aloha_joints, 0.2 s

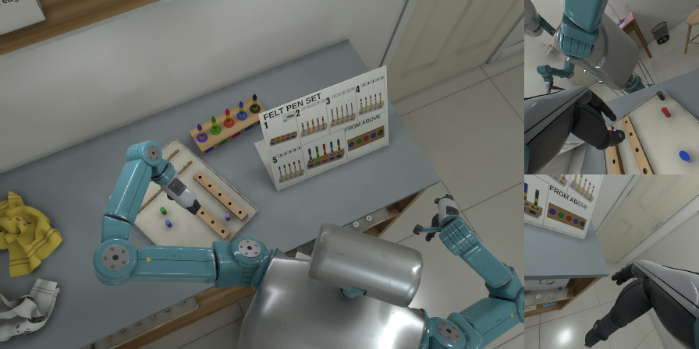R joints 68 43 -39 140 49 -114 64, 463 -193 137, 0 1 -100, 100 0 0, 96, tips 15 -12 123, 21 106 124, 4 106 125. L joints 75 127 -66 113 142 -98 -112, 207 470 166, -1 -5 -100, 19 98 -5, 11, tips 15 -28 124, 16 -65 125, 6 -43 74. Torso joints 178. Base. Camera -74 121 1384, 35 15 -93, 40 -92 0
[1.306, 2.214, -1.157, 1.972, 2.486, -1.712, -1.960, 0.12, 0.015, -0.028, 0.124, 0.016, -0.065, 0.125, 0.006, -0.043, 0.074, 1.179, 0.753, -0.673, 2.441, 0.854, -1.990, 1.112, 1.00, 0.015, -0.012, 0.123, 0.021, 0.106, 0.124, 0.004, 0.106, 0.125, 0.178, 0.000, 0.000, 0.000]

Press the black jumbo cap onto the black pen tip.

[1.351, 2.303, -1.246, 2.112, 2.419, -1.748, -2.102, 0.12, 0.015, -0.028, 0.124, 0.016, -0.066, 0.125, 0.006, -0.044, 0.073, 1.179, 0.753, -0.673, 2.441, 0.853, -1.990, 1.112, 1.00, 0.015, -0.012, 0.123, 0.021, 0.106, 0.124, 0.004, 0.106, 0.125, 0.178, 0.000, 0.000, 0.000]
